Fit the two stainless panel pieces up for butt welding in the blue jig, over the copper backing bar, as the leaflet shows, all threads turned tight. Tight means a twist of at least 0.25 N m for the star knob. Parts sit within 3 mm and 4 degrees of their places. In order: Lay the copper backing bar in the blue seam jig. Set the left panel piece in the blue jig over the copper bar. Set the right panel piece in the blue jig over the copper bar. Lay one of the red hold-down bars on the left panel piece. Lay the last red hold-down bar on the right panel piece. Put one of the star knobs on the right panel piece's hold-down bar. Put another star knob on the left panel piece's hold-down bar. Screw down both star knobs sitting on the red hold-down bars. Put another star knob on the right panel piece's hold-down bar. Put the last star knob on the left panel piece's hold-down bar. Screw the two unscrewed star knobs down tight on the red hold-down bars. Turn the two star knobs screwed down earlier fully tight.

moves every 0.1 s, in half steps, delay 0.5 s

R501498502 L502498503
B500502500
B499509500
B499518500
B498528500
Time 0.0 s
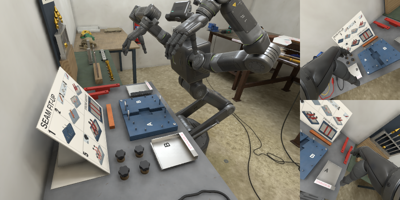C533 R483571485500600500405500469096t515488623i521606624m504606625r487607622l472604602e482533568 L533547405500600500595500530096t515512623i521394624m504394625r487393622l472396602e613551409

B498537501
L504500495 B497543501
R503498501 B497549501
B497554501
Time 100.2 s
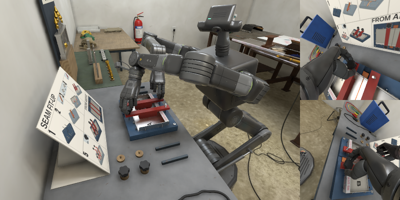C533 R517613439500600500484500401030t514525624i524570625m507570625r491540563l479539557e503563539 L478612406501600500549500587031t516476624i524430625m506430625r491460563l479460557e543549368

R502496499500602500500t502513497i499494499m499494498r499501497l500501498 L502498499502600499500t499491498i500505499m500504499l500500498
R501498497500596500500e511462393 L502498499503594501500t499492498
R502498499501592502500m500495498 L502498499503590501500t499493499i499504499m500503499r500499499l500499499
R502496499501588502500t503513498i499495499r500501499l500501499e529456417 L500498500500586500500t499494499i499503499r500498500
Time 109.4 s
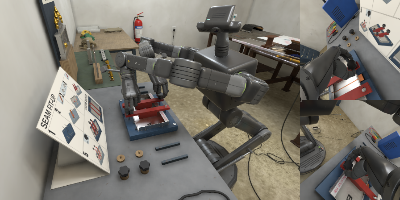C533 R517613439500600500547500412034t515521624i524570626m506570625r490540566l479539559e501568537 L479613405500600500485500599033t515478624i524430626m506431625r490460566l479461560e536555380

R502496499500578500500t501509499i499494499m500492498r500500497l500500498e513438458 L503498501501578502500t501486497i499510498m500507499l500500498
R503496501500584500500t501509498i499495499m500493498r500500497l500500498 L503498501500584500500t501487497i499508498m500505499r500500497l500500498
R503498501500596500500t501509498l500501498 L503498501502594499500t501489498i498507499l500500498
R503498501500602500500t501508498m500493498r500501498l500501498e511438395 L503498501502598499500t500492499i499506499m500504499r500499497l500499498e544530428
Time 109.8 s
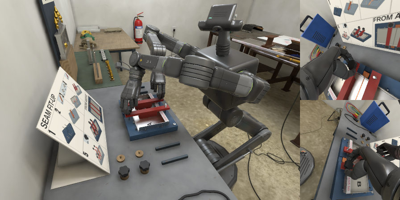C533 R518613439500600500486500401030t515525624i524569625m506570625r490540562l479539557e507551539 L479612405501600500547500588029t515476624i524430625m506432625r490460563l479461557e542552367

R503498501500602500500t500507499i499496499m500494498 L504500502500600500500t500493499i499506499l500499498
R501498502500600500500t500507499l500501499e524452387 L504500502500600500500t500493499i499506499m500503499
R501498502500594500500r499501499 L504500502502594499500t500495499i499505499m500503499r499499499l500499499
R502498503500592500500l500501499 L504500502502590499500t500496499r499498500
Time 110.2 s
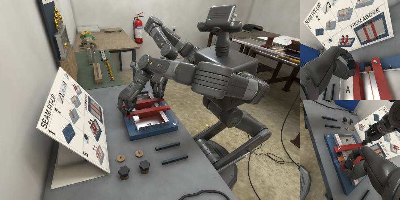C533 R518612439500600500433500426031t515524624i524570625m506570626r490540559l479539554e509539527 L479612405500600499589500546030t515476624i525430625m506432625r490460560l479460554e551554352

R504498502500590500500 L504500502502588499500t500498499i500505499m500502499r500499501l500500501
R502498503500590500500m500495499r500502499l500501500e518494429 L502500503502590499500r500500502l501501502e476586504
R502498503500590500500t500505499i500497500m500496499r500501500 L504500502500592500500i499504499l500501501e459598522
R504498502500598500500t500502500i500499500m500499500 L506500501501600497500t500498500i499501500m500501500r500500499l500500499
